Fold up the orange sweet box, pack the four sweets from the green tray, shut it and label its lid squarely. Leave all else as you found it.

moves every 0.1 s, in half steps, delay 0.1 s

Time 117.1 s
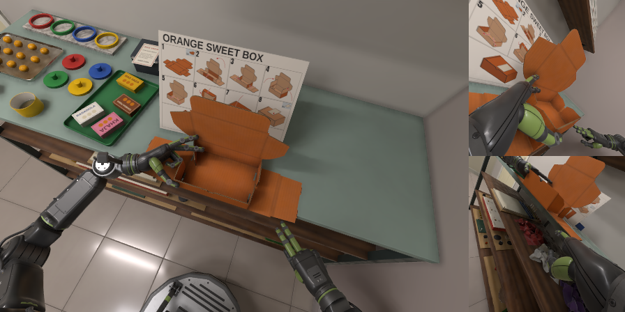C563 R552681259486594532463465586059t524575601i527644597m504655601r490537559l479538554e585654152 L473646314587512452451520415096t516503624i527357597m502376626r490463559l479462554e376658258

R504484512500496500500
R507468511498494499500
R509458509496492499500
R509450509496490499500m499505493
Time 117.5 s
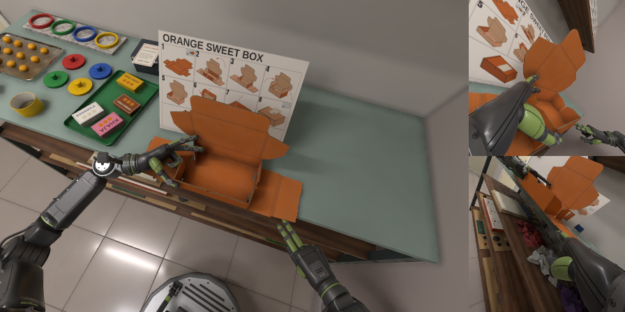C563 R553677261486594532461465585059t524575601i527644597m505654601r490537559l479538554e586653155 L473646314587512452451520415096t516503624i527357597m502376626r490463559l479462554e376658258

R509450511496490499500m499505493
R508452515494486498500m499505493
R509456518492482497500m499505493 L500526506
R508458520491480495500m500505493
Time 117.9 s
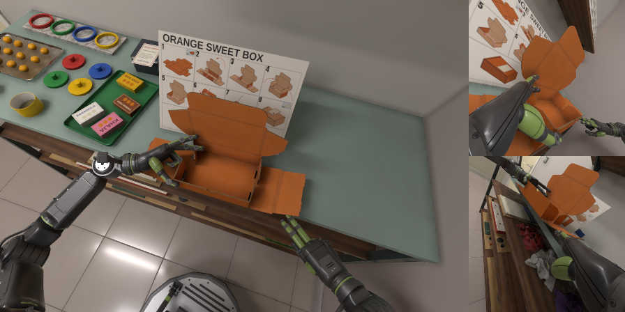C563 R555666263485595527453469582059t524575601i527644597m504656599r490537559l479538554e589649162 L473645315587512453451520415096t516503624i527357597m503374625r490463559l479462554e376658258

R505468516493484496500m501505493
R501484511m502504493
Rm503504494
Rm503504493
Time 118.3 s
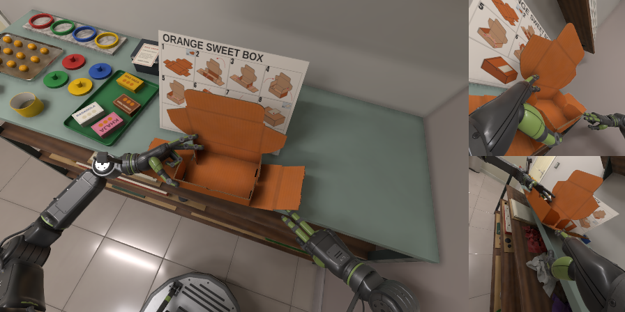C563 R557660265485597521443474578061t524575601i527644597m504659595r490537559l479538554e591646170 L473645315587512453451520415096t516503624i527357597m504373625r490463559l479462554e376658258

Rm504504493
hold
R501498504500498500500
R504488514496490499500m501503494 L502526507
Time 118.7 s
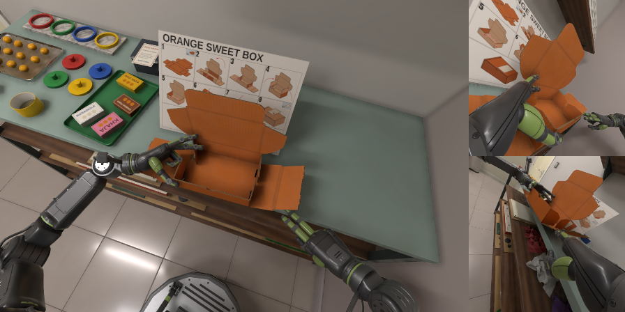C563 R556660265485597521444474578061t524575601i527644597m506659594r490537559l479538554e591646170 L473645315587512453451520415096t516503624i527357597m503373625r490463559l479462554e376658258

R506474527493480496500m500503495
R506466534492474493500m498503494 L501526509
R506466534492474493500m496504493 L501526509
R500468532492474493500m495504494 L501524509
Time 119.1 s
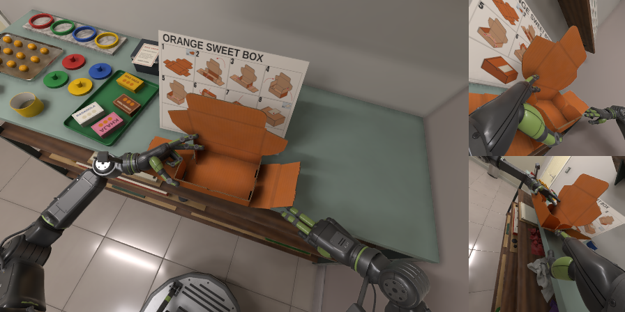C563 R558654270486598514431480570061t524575601i527644597m505659595r490537559l479538554e591643180 L473646315587512453451520415096t516503624i527357597m503374626r490463559l479462554e377658258

R493472534494472494500m496504493
R490474537495472496500m498502496 L501524509
R488476536495474496500m502496505 L501524511i500499499
R492484525497484497500m506490513 Li500499498
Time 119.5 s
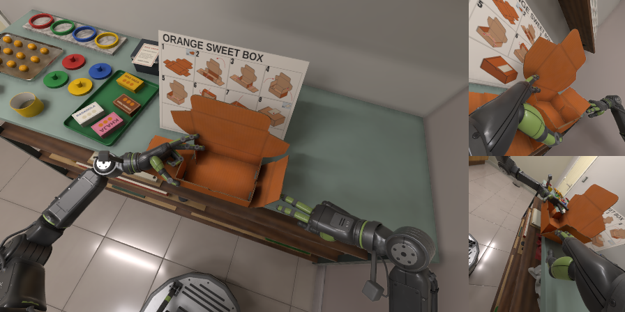C563 R557648276487599506418486555062t524575601i527644597m501661591r490537559l479538554e588637195 L474646316587512452451520415096t516503624i527357598m503376626r490463559l479462554e377658258

Rm509488515
Rm509490511
Rm506491509 Li500500501
Rm499500501 L501524504
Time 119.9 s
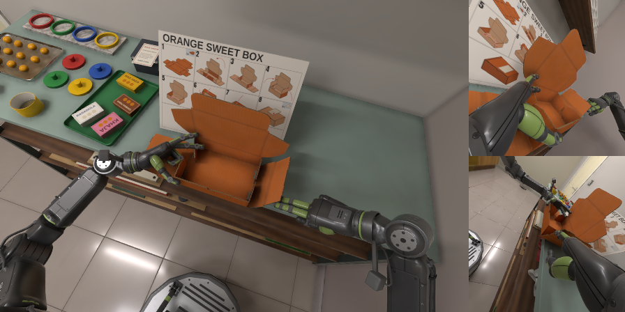C563 R556647278488599505415487551055t524575601i527643597m510648607r490537559l479538554e587635200 L474646316587512453451520415096t516503624i527356596m503375626r490463559l479462554e377658259

Rm495505495 Lt501499500
Ri500501499m494507493 Lm500494496
Rm496505495 Li500499498m502493495
Rm496506493
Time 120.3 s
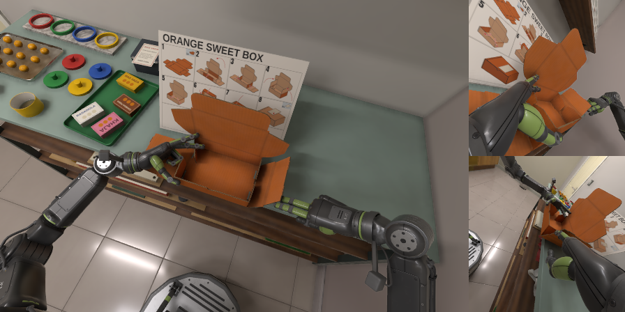C563 R556647278488599505415487551057t524575601i527644596m506650605r490537559l479538554e587635200 L474647316587512452451519415096t517502624i527356597m508372624r490463559l479462554e377658259

Rm496507491 Li500498497m496496497
Ri500499501m497505493 Lt499500500i500496495m495497498
Rm498504493 Lm496497498
Rm501501497 Li500498497m497496497
